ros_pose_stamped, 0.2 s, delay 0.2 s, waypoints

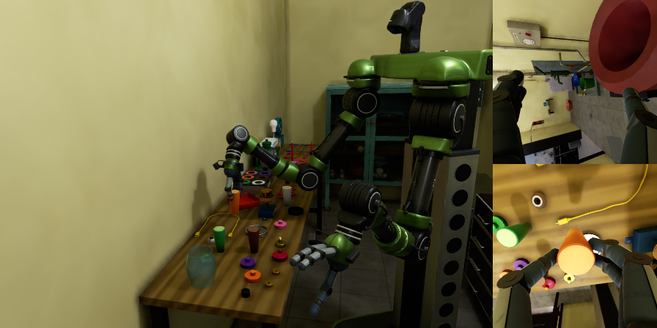R 628 -209 177, 0 0 -100, -53 -84 0, 35, tips 0 -26 145, 12 26 147, -12 26 147. L 586 512 231, 82 47 -33, -29 -17 -94, 126, tips 0 75 145, 12 -74 147, -12 -74 147. Base. Camera 815 1122 690, -17 -94 -28, -98 19 -5
right_pose: {position: {x: 0.6278, y: -0.2088, z: 0.1769}, orientation: {x: -0.960, y: 0.278, z: 0.000, w: 0.001}}
right_gripper: {position: 0.0350}
right_thumb: {thumb_x: 0.0000, thumb_y: -0.0264, thumb_z: 0.1449}
right_index: {index_x: 0.0115, index_y: 0.0256, index_z: 0.1467}
right_middle: {middle_x: -0.0115, middle_y: 0.0257, middle_z: 0.1467}
left_pose: {position: {x: 0.5861, y: 0.5119, z: 0.2308}, orientation: {x: -0.707, y: 0.408, z: -0.288, w: 0.500}}
left_gripper: {position: 0.1261}
left_thumb: {thumb_x: 0.0000, thumb_y: 0.0752, thumb_z: 0.1454}
left_index: {index_x: 0.0115, index_y: -0.0741, index_z: 0.1465}
left_middle: {middle_x: -0.0115, middle_y: -0.0741, middle_z: 0.1465}
base: {forward: 0.0000, left: 0.0000, turn_left: 0.000}

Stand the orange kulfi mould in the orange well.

right_pose: {position: {x: 0.6060, y: -0.3313, z: 0.1758}, orientation: {x: -0.936, y: 0.351, z: -0.001, w: 0.001}}
right_gripper: {position: 0.0203}
right_thumb: {thumb_x: 0.0000, thumb_y: -0.0171, thumb_z: 0.1419}
right_index: {index_x: 0.0115, index_y: 0.0168, index_z: 0.1447}
right_middle: {middle_x: -0.0115, middle_y: 0.0169, middle_z: 0.1448}
left_pose: {position: {x: 0.5861, y: 0.5126, z: 0.2304}, orientation: {x: -0.708, y: 0.408, z: -0.288, w: 0.500}}
base: {forward: 0.0002, left: 0.0008, turn_left: 0.001}
